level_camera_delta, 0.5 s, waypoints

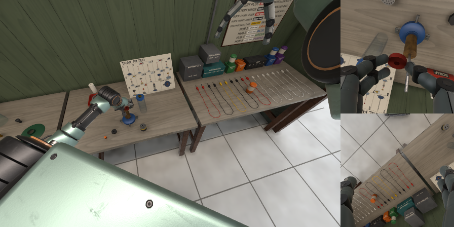R 229 194 448, 0 100 0, -93 0 37, 126, tips 0 -75 146, 12 74 147, -12 74 147. L -276 641 512, -2 90 45, -92 16 -36, 23, tips 0 20 145, 12 -21 147, -12 -18 145. Base. Camera 865, 0 81 59, 100 0 0

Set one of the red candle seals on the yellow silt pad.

R501501501500500500500 L569606476500513500485t500496499i500504499m500500500 B500500500
